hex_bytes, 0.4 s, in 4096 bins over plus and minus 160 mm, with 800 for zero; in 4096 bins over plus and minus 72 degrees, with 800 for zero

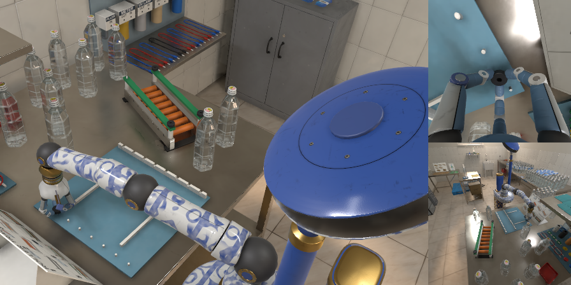R -413 1168 949, -7 100 2, -99 -7 8, 22, tips 0 -20 145, 16 10 145, -16 9 144. Base. Camera 1200, 6 66 75, 100 -9 0

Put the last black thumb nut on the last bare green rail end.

89980A3AD8017FD700F1F800800800800800800800800800800800800
